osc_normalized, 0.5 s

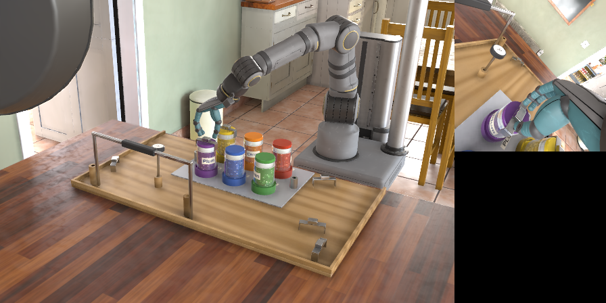R 449 -246 139, 3 0 -100, 3 -100 0, 30, tips 14 18 104, 20 60 106, 6 60 105. Base. Camera 1581 474 705, -78 -46 -42, -51 86 2

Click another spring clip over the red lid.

[-0.254, 0.672, 0.069, 0.002, 0.014, 0.254, 0.10, -0.007, 0.006, 0.000, 0.000, 0.000, 0.000, 0.000, 0.000, 0.000, 0.000, 0.000, 0.000]
